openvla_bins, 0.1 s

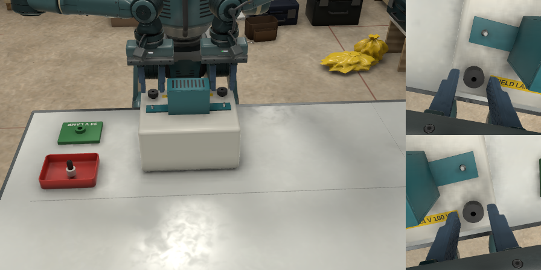R -126 -121 1239, 0 81 59, -100 3 -5, 35. L 50 -127 1248, 0 81 59, -100 4 -5, 36. Base. Camera 790, 0 -81 -59

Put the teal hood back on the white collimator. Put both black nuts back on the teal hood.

128 131 131 128 128 128 82 128 131 130 129 127 129 83 128 128 128
